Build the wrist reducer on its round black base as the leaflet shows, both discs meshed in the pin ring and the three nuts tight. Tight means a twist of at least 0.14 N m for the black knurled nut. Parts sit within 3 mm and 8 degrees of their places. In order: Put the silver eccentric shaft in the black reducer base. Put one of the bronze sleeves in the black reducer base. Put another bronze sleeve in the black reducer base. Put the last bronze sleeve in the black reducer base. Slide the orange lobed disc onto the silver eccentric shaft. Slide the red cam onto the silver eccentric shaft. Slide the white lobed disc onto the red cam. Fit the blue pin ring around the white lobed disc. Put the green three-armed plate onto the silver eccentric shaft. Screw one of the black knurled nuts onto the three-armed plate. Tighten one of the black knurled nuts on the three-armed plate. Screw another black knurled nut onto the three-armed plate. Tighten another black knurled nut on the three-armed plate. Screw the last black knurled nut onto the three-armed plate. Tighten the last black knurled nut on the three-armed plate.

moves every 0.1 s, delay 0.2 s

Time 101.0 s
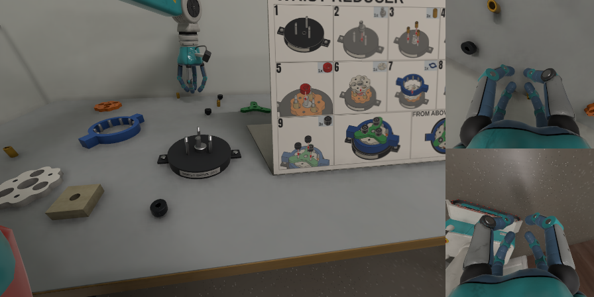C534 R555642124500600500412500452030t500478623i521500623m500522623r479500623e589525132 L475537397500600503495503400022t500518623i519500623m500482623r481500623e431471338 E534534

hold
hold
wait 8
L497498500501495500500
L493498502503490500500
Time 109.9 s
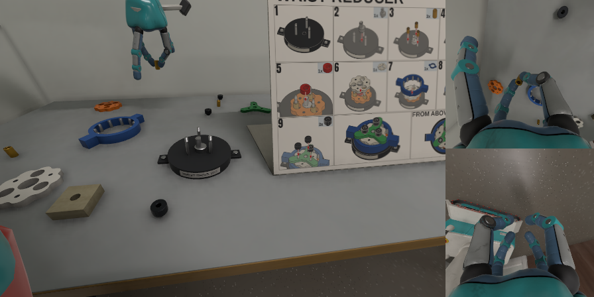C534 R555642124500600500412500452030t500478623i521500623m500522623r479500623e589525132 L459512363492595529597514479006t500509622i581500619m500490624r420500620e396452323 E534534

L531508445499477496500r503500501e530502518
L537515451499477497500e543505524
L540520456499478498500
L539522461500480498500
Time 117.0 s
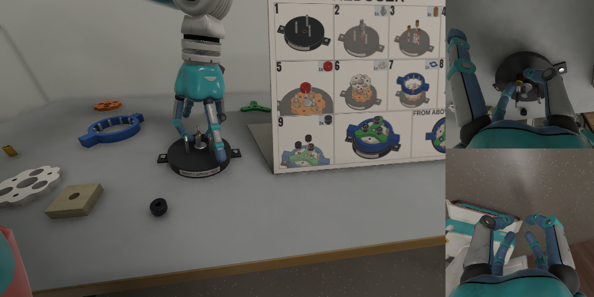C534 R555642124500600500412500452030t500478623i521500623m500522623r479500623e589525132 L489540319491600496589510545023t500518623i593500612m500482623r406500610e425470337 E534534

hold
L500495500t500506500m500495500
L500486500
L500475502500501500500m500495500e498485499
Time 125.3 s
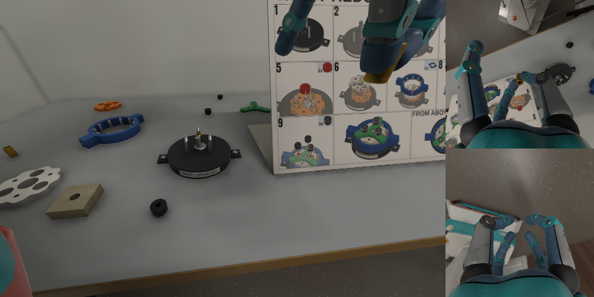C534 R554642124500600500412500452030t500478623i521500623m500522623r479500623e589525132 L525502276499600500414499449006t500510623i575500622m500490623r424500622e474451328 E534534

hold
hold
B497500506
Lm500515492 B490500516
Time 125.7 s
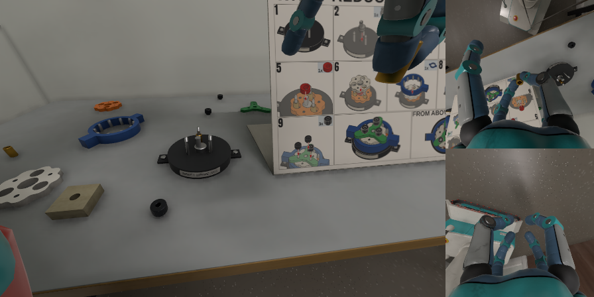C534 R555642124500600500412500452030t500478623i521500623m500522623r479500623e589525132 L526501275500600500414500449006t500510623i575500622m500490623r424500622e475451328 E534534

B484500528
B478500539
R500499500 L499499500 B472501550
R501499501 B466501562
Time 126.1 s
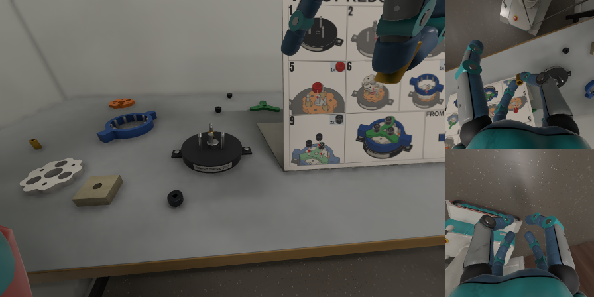C534 R555642124500600500412500452030t500478623i521500623m500522623r479500623e589525132 L525501275500600500414500449006t500509623i575500622m500490623r424500622e477451329 E534534

B462501574
L499498499 B459501583
B457501591
R501499501 L499499500 B454501600
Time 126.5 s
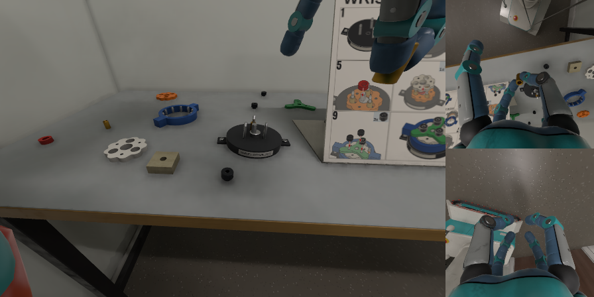C534 R555642124500600500412500452030t500478623i521500623m500522623r479500623e589525132 L525501276500600500414500449006t500509623i575500622m500490623r424500622e479451330 E534534

B453501604
B454502605
B454502606
B456502602
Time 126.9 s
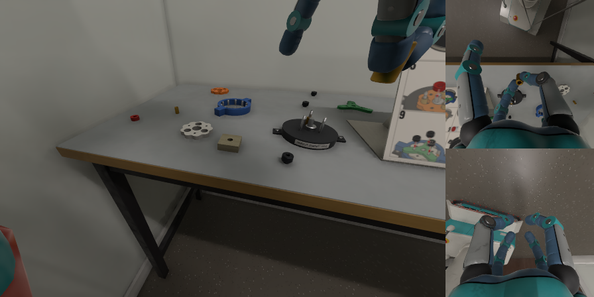C534 R555642124500600500412500452030t500478623i521500623m500522623r479500623e588525131 L525501276500600500414500449006t500509623i575500622m500490623r424500622e480451331 E534534

B459503596
B463504589
B468504581
B474504570
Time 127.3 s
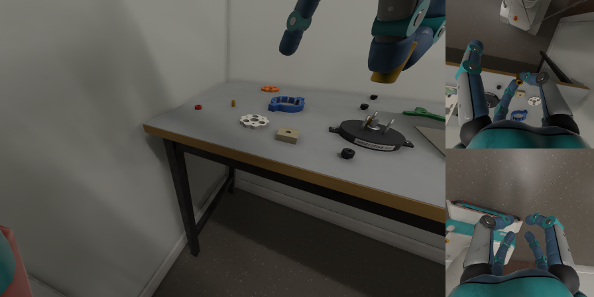C534 R555642124500600500412500452030t500478623i521500623m500522623r479500623e589525131 L525501276500600500414501449006t500509623i575500622m500490623r424500622e479451330 E534534

L501499500 B480505558
R499499500 B487505543
L501499500
L502499500 B498506510
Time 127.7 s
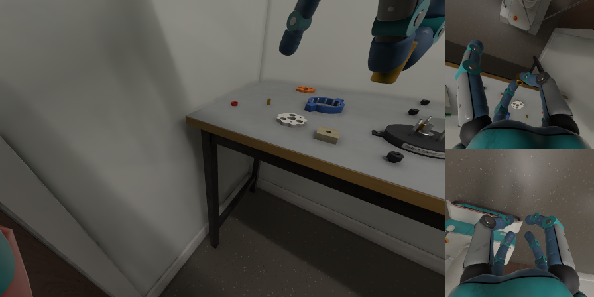C534 R555642124500600500412500452030t500478623i521500623m500522623r479500623e589525131 L525501276500600500414501449006t500509623i575500622m500490623r424500622e477451329 E534534

L502499500 B499506495
R499499499 B500506483
B501506470
R499499499 B500505459
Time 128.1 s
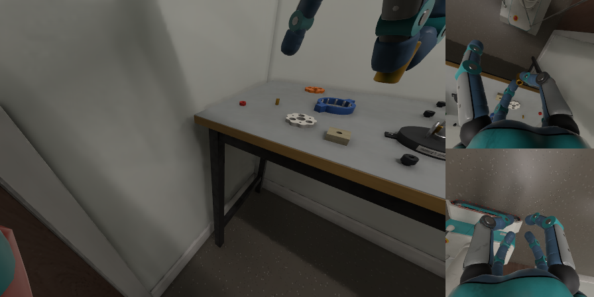C534 R555642124500600500412500452030t500478623i521500623m500522623r479500623e589525132 L526501275500600500414500449006t500509623i575500622m500490623r424500622e475451328 E534534

B500505451
R499499499 L500499499 B501504447
B501503443
B501502436
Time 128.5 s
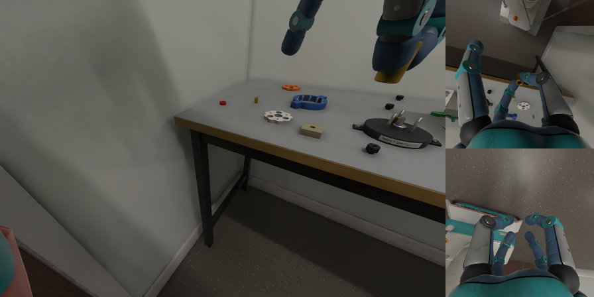C534 R554642124500600500412500452030t500478623i521500623m500522623r479500623e590525133 L526501275500600500414500449006t500509623i575500622m500490623r424500622e473451328 E534534

L500499500500501500500 B501501431
L500499500 B501500427
R500499500 B501499422
B501497418
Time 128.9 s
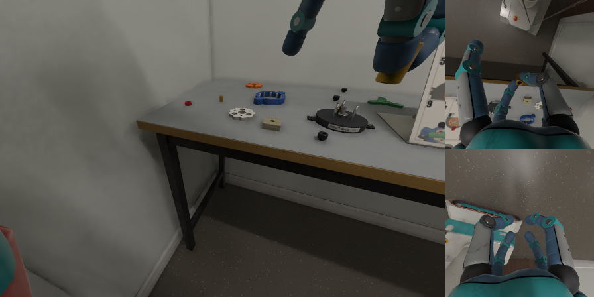C534 R554642124500600500412500452030t500478623i521500623m500522623r479500623e591525134 L526501275500600500413500450006t500509623i575500622m500490623r424500622e473451327 E534534

B501495416
B501494414
B502492415
B502490416
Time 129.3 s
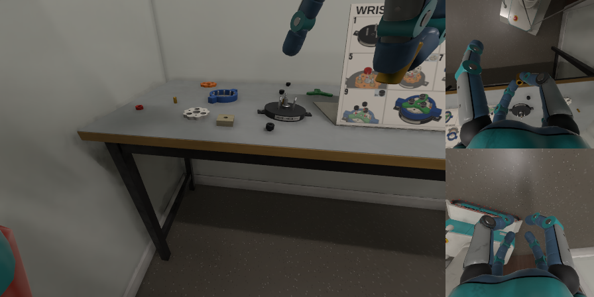C534 R554642124500600500412500452030t500478623i521500623m500522623r479500623e591525135 L526501275500600500413500450006t500509623i575500622m500489623r424500622e472451327 E534534

L501499500 B501489419
B500487421
B501485423
B502483426
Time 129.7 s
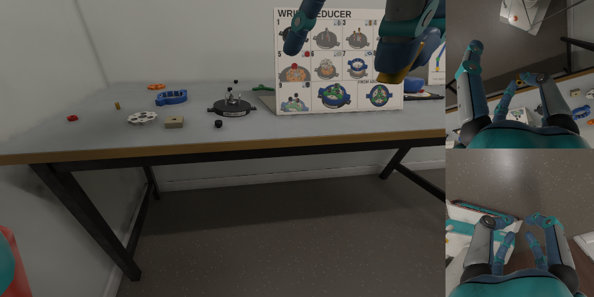C534 R554642124500600500412500452030t500478623i521500623m500522623r479500623e591525134 L526501275500600500413500450006t500509623i575500622m500489623r424500622e472451327 E534534

B502483432
B502481440
B501479448
R501499500 B500478452
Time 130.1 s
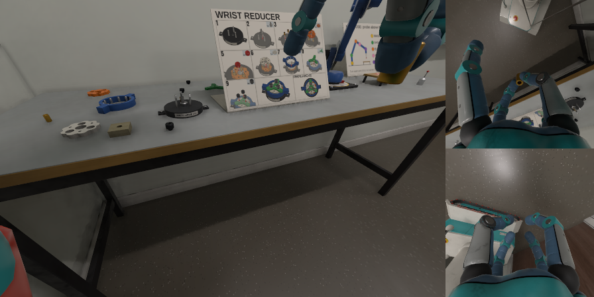C534 R554642124500600500412500452030t500478623i521500623m500522623r479500623e590525134 L526501275500600500413500450006t500509623i575500622m500489623r424500622e473451327 E534534

B500477455
B500476461
L500499500 B499475469
R501499501 B499475477
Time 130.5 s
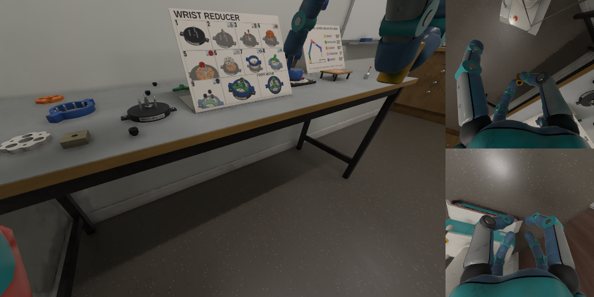C534 R554642124500600500412500452030t500478623i521500623m500522623r479500623e590525133 L526501275500600500413500450006t500509623i575500622m500489623r424500622e474451327 E534534

L498498499500499500500 B498474480
B498473490
L500499500 B499473495
B503472506
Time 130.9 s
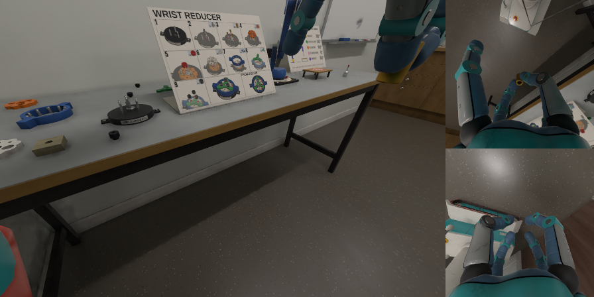C534 R555642124500600500412500452030t500478623i521500623m500522623r479500623e589525132 L526501275500600500414500449006t500509623i575500622m500489623r424500622e475451328 E534534

R501499500 B510472521
B518473543
L500500503 B525474563
R501499501 B531476577
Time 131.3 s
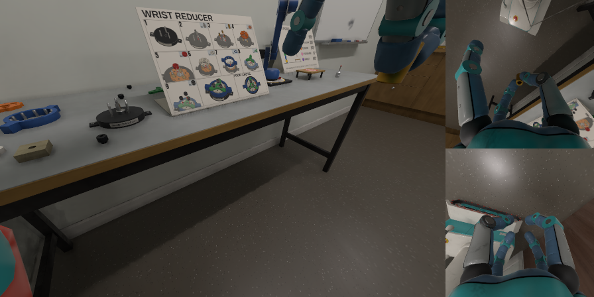C534 R555643124500600500412500452030t500478623i521500623m500522623r479500623e588525131 L526501275500600500414500449006t500509623i575500622m500489623r424500622e476451327 E534534

R501499501 B537478587
B542481594
L500499502 B546483602
B550486608
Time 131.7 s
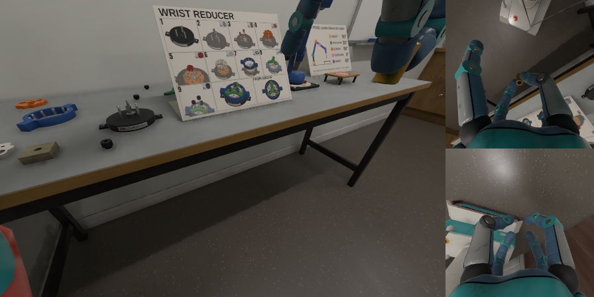C534 R555642124500600500412500452030t500478623i521500623m500522623r479500623e586525128 L525501275500600500414500449006t500509623i575500622m500489623r424500622e476451327 E534534

R500499500500499500500 B552489611
L499499500 B554492611
R500499501 B553495609
B553498605
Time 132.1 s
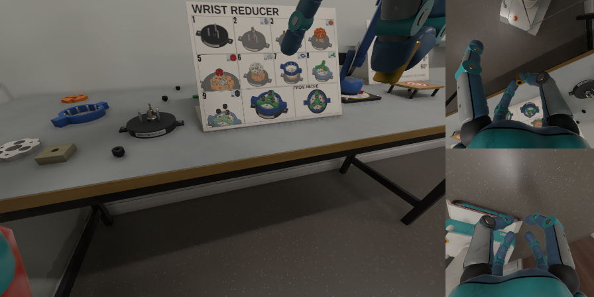C534 R555642124500600500413500451030t500478623i521500623m500522623r479500623e585525127 L525501275500600500414500449006t500509623i575500622m500489623r424500622e477451326 E534534

B551501600
L499499501 B547503591
R499499499 B543505578
B537507562
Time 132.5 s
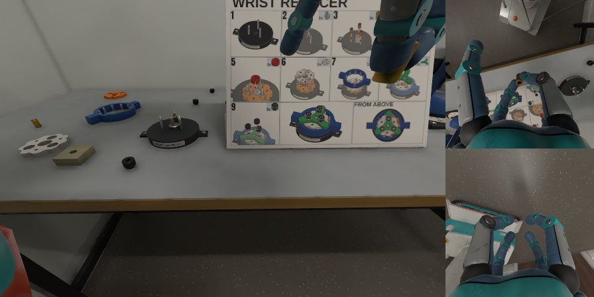C534 R555642124500600500413500451030t500478623i521500623m500522623r479500623e585525127 L525501275500600500414500449006t500509623i575500622m500489623r424500622e477451326 E534534

R498499500 B532508543
R498499500500501500500 B524510523
L500499499 B515511505
R499499497 L500498497
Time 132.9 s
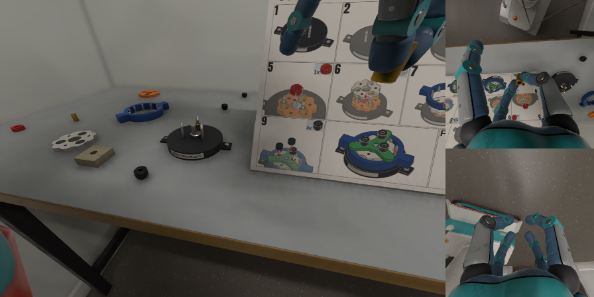C534 R555642124500600500413500451030t500478623i521500623m500522623r479500623e587525129 L525501276500600500414500449006t500509623i575500622m500489623r424500622e475451327 E534534

hold
hold
Lm500516491
hold
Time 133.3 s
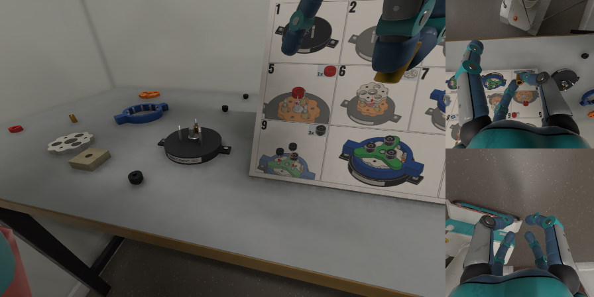C534 R554642124500600500412500452030t500478623i521500623m500522623r479500623e589525132 L526501275500600500414500449006t500509623i575500622m500489623r424500622e475451328 E534534

hold
hold
hold
L500499500
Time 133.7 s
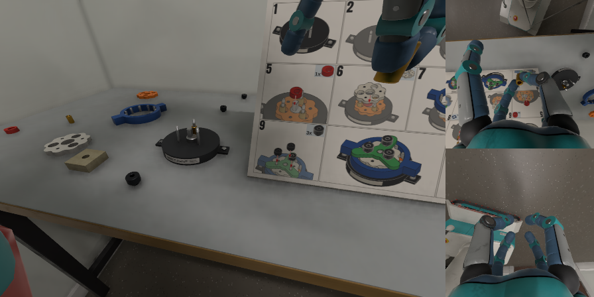C534 R555642124500600500412500452030t500478623i521500623m500522623r479500623e589525132 L526501275500600500414500449006t500509623i575500622m500490623r424500622e475451328 E534534

hold
L499500499 B500500500
L500507500
L501518502
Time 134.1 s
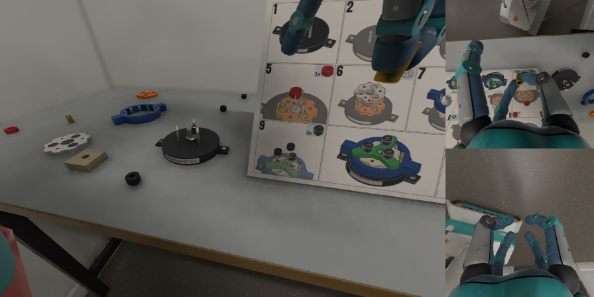C534 R555642124500600500412500452030t500478623i521500623m500522623r479500623e589525132 L526501275500600500414500449006t500509623i575500622m500490623r424500622e475451328 E534534

L499528499
L498535499
L500536504500498500500
R501499501 L502527510500495500500
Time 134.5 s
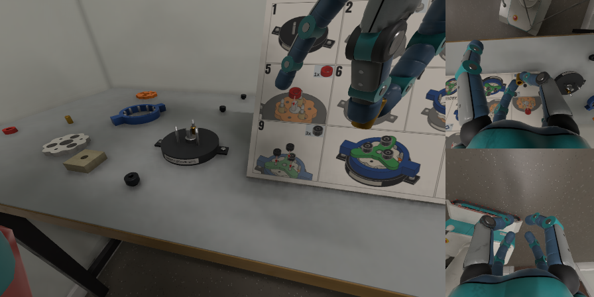C534 R555642124500600500412500452030t500478623i521500623m500522623r479500623e589525132 L526511276500600500414500449006t500509623i575500622m500490623r424500622e476456329 E534534

L504496521500489500500
L503467531500484500500
L490462530499488500500
L475474520499496500500
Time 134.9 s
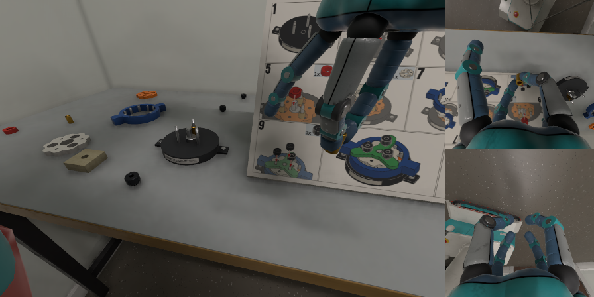C534 R555642124500600500412500452030t500478623i521500623m500522623r479500623e589525132 L527516283500600500421500439006t500509623i575500622m500490623r424500622e473462330 E534534

L463501501499506500500
L456525487500511500500
L451531496500502501500
L449526514499488501500e446511510
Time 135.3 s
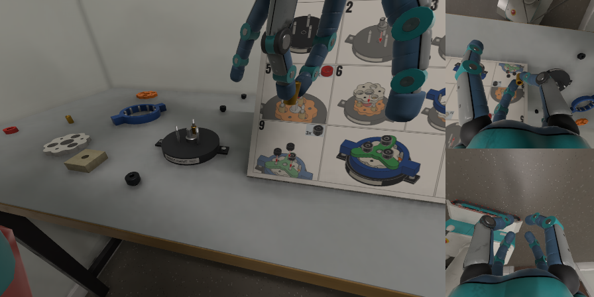C534 R555642124500600500412500452030t500478623i521500623m500522623r479500623e589525132 L515511288500600499421499439006t500509623i575500622m500490623r424500622e460457335 E534534

L452518531499475501500
L457511541500466501500
L462507545501462501500
L465504546501461501500
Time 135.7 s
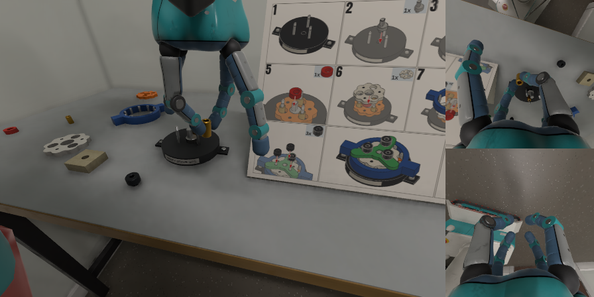C534 R555643124500600500412500452030t500478623i521500623m500522623r479500623e589525132 L493522296500600498438498421006t500509623i575500622m500490623r424500622e438463338 E534534

L471504541500466501500
L476506532500473501500
L485509520500484501500
L493510510501492500500
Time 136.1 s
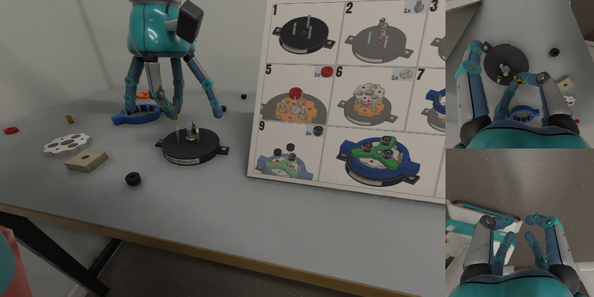C534 R555643124500600500412500452030t500478623i521500623m500522623r479500623e589525132 L479525315500600497488497401006t500509623i575500622m500490623r424500622e411461333 E534534

L498506504501497500500
hold
hold
R499499499
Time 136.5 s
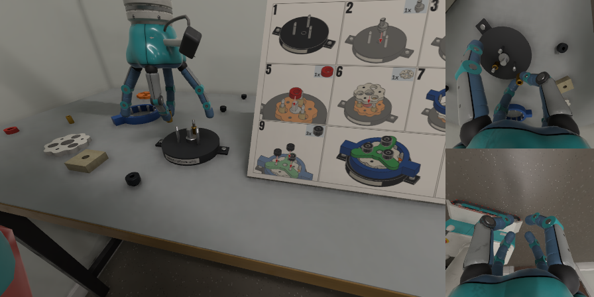C534 R555643124500600500412500452030t500478623i521500623m500522623r479500623e589525132 L476528319499600498500498400006t500509623i575500622m500490623r424500622e405462331 E534534

hold
hold
hold
L505503501502500500500
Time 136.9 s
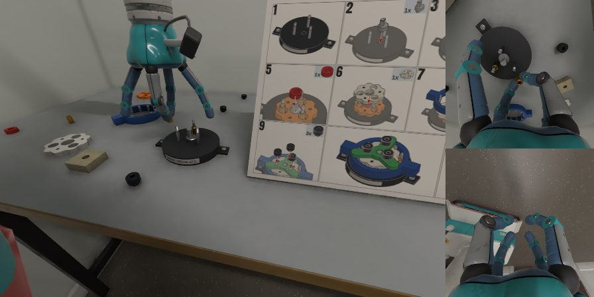C534 R555643124500600500412500452030t500478623i521500623m500522623r479500623e589525132 L476528319499600498500498400006t500509623i575500622m500490623r424500622e405462331 E534534

L509507502503500499500
L507505502
L502501500501500500500
hold
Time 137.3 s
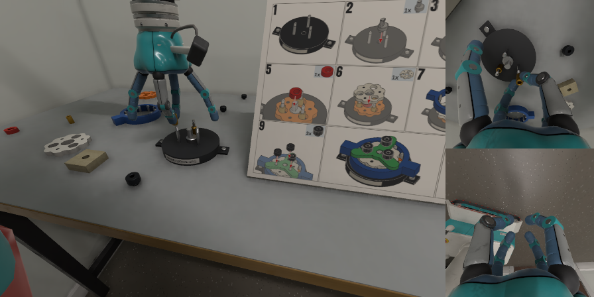C534 R555643124500600500412500452030t500478623i521500623m500522623r479500623e588525132 L478530320500600500500500400006t500509623i575500622m500490623r424500622e407463332 E534534

hold
hold
hold
L500498500
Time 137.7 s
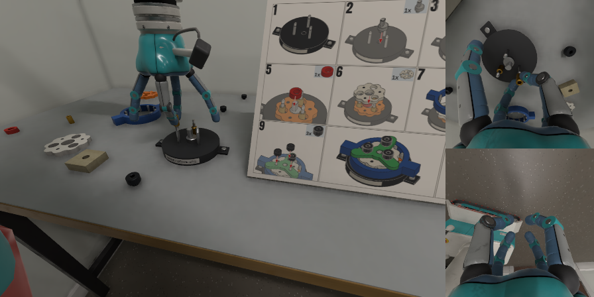C534 R555643124500600500412500452030t500478623i521500623m500522623r479500623e589525132 L479531320500600501500501400006t500509623i575500622m500490623r424500622e408464332 E534534

hold
hold
hold
L499500500
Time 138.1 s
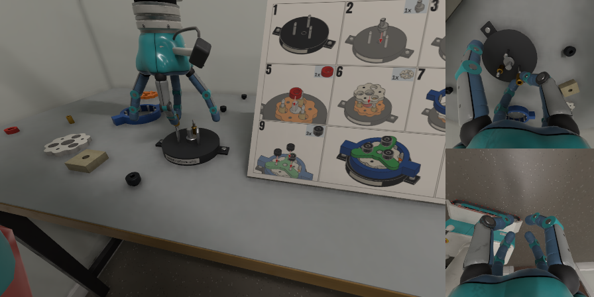C534 R555643124500600500412500452030t500478623i521500623m500522623r479500623e589525132 L479530320500600501500501400006t500509623i575500622m500490623r424500622e408464332 E534534

L499501500
L499503500
L500504500e500499501
Re501500500 L500507500
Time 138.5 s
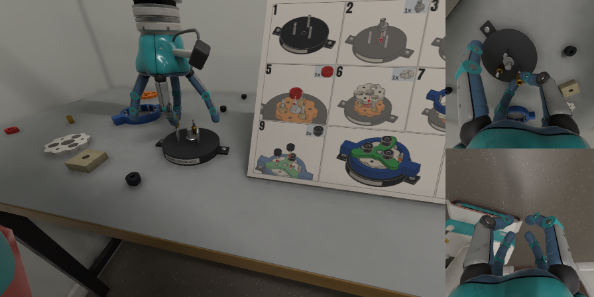C534 R555643124500600500412500452030t500478623i521500623m500522623r479500623e589525132 L479531320500600501500501400006t500509623i575500622m500490623r424500622e408464332 E534534

L500511500
L500513500
L500511500e502503502
L500511500
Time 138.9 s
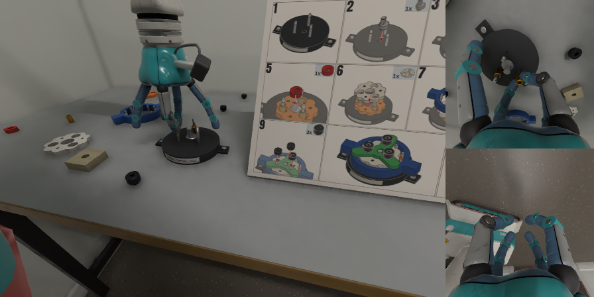C534 R555642124500600500412500452030t500478623i521500623m500522623r479500623e589525132 L479535320500600501500501400006t500509623i575500622m500490623r424500622e409465332 E534534

L500509500
L499505500
L500501500
hold
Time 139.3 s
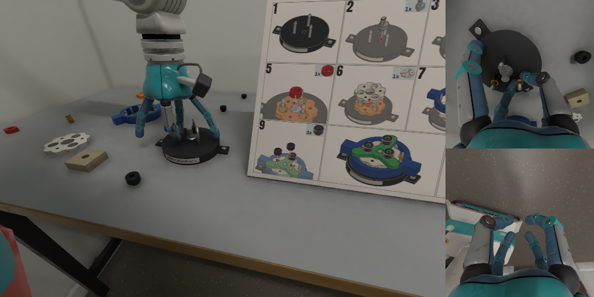C534 R555642124500600500412500452030t500478623i521500623m500522623r479500623e589525132 L479540320500600501500501400006t500509623i575500622m500490623r424500622e409468333 E534534

hold
hold
Lt500495497m500509495
Lt500501500m500501500
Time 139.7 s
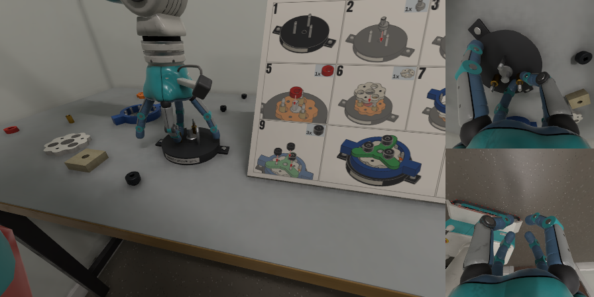C534 R555642124500600500412500452030t500478623i521500623m500522623r479500623e589525132 L479540320500600501500501400006t500509623i575500622m500490623r424500622e410468333 E534534

Lt500501500m500499500
Lt500502500m500497500
Lt500503500m500496500
Lt500506500i506500497m500494500r494500497
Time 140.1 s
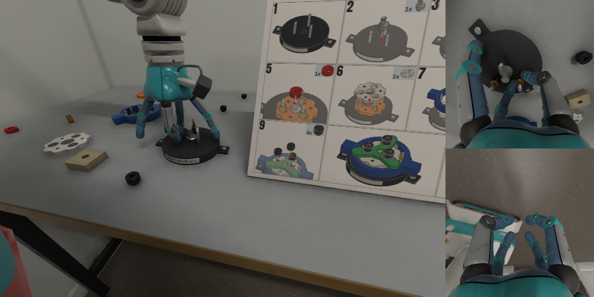C534 R555642124500600500412500452030t500478623i521500623m500522623r479500623e589525132 L479540320500600501500501400010t500511623i575500622m500488624r424500622e410468333 E534534

Li513500493r488500494
Li514500492r487500492
Li513500491r490500493
Li509500493r495500496
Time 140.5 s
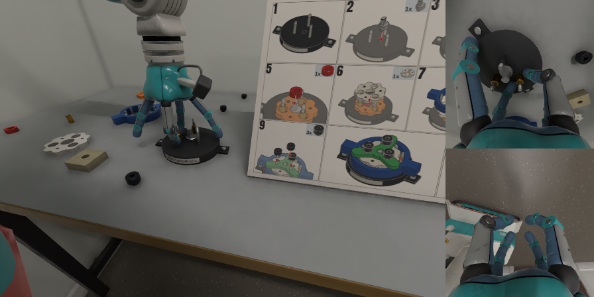C534 R555642124500600500412500452030t500478623i521500623m500522623r479500623e589525132 L479540320500600501500501400020t500517623i583500618m500483623r416500618e410468333 E534534

Li507500495r495500496
hold
Lr495500496
Lr497500497
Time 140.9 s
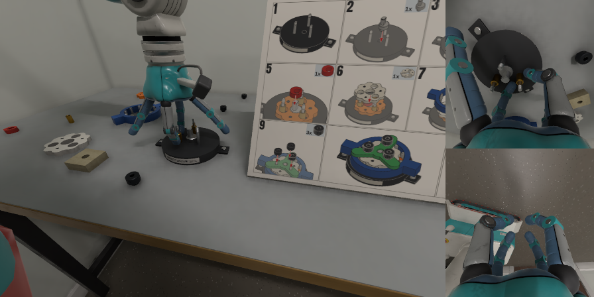C534 R555642124500600500412500452030t500478623i521500623m500522623r479500623e589525132 L479540320500600501500501400022t500518623i595500609m500482623r411500615e410468333 E534534

Lr497500497
L500495500t500506500m500495500r496500497
L500488500r496500497
L498478500500499500500i500500499
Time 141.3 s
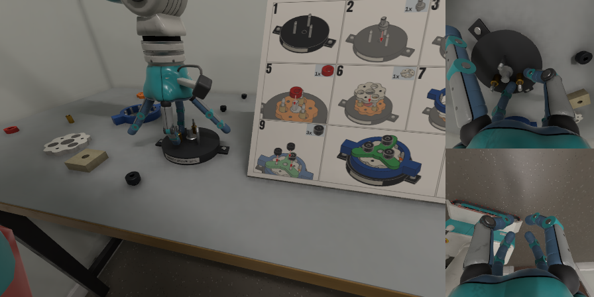C534 R555642124500600500412500452030t500478623i521500623m500522623r479500623e589525132 L479540320500600501500501400022t500518623i596500609m500482623r410500614e410468333 E534534

L496468501500498500500r497500497
L486467505500493500500i501500499r497500497
L469474511500484500500r497500497
L454483516500477500500r498500498
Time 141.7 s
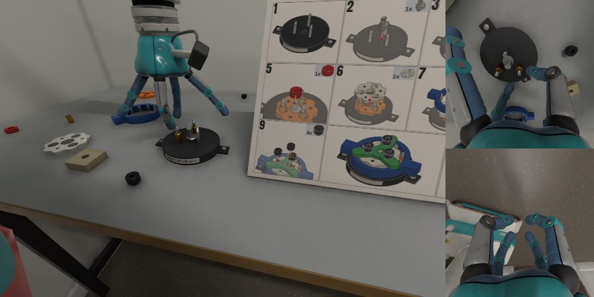C534 R555642124500600500412500452030t500478623i521500623m500522623r479500623e589525132 L477529321500600501502501400033t500523623i595500609m500477623r407500612e407463332 E534534

L447493518500473499500
L445498520500472500500r498500498
L445499520499472500500r495500496
L444499521499471500500
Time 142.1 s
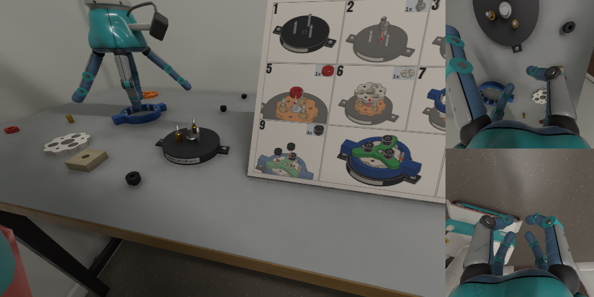C534 R555642124500600500412500452030t500478623i521500623m500522623r479500623e589525132 L457524328501600501537501407033t500524623i597500608m500477623r409500613e389453319 E534534

L444499520500471500500
L445499520500471500500
L444499520500471500500
L444499521500472501500e491492478
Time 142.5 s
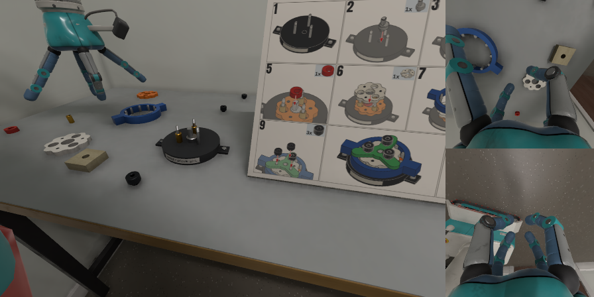C534 R555642124500600500412500452030t500478623i521500623m500522623r479500623e589525132 L432524337501600500574500432033t500524623i596500608m500477623r405500609e377445300 E534534

L445499520500472501500e493496483
L449505519500474500500
L456515516500477500500
L468524512500484501500
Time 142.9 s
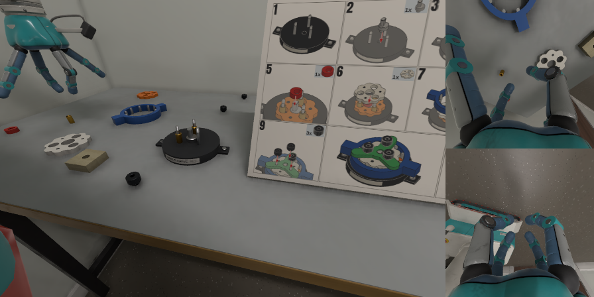C534 R555642124500600500412500452030t500478623i521500623m500522623r479500623e589525132 L408524346500600500595500470033t500524623i596500608m500477623r404500609e373440290 E534534

L482530506500491501500
L492527503
L498519501
L501511500
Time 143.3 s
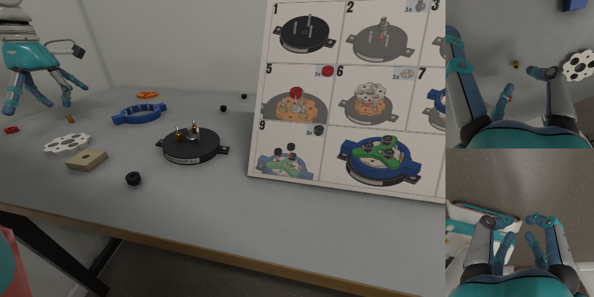C534 R555642124500600500412500452030t500478623i521500623m500522623r479500623e589525132 L396536350500600499600500491033t500524623i596500608m500477623r404500609e373442293 E534534

hold
hold
hold
hold
